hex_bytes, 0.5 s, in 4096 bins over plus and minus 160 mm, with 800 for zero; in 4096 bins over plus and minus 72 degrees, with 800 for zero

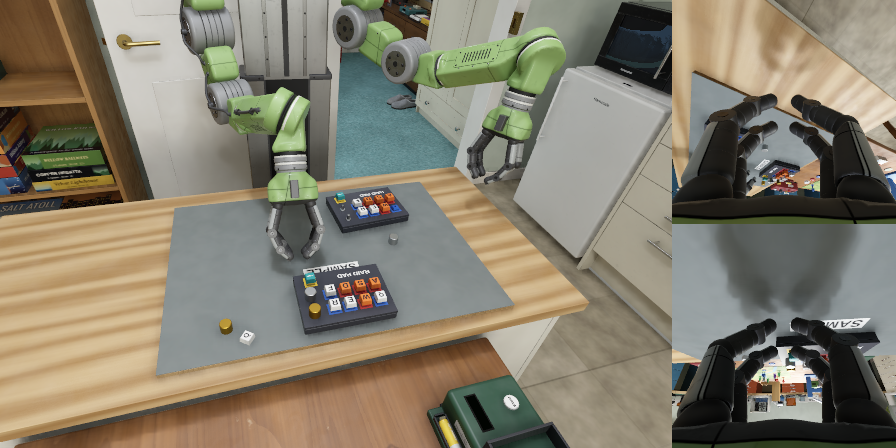R -52 499 535, 10 85 -51, 98 0 19, 15, tips 18 -15 146, 18 16 147, -18 16 147, -18 -16 146. L 354 435 736, -17 97 -17, 70 0 -72, 14, tips 18 15 147, 18 -15 147, -18 -15 147, -18 15 147. Base. Camera 546, 3 63 78, 100 -4 0

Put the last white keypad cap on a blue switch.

80880C85E8049667FCE358008008008008008008007F48018008008007FF805804800800800E28800800800800800800800800800800800800800800800
